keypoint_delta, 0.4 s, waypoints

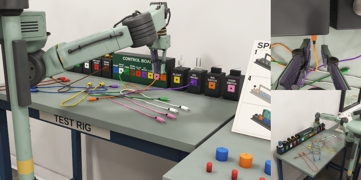R 106 299 1440, 5 100 6, 80 0 -60, 22. Base. Camera 394, 0 26 96, 100 -1 0

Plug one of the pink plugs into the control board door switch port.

R500475418518501505492501482 B500500500
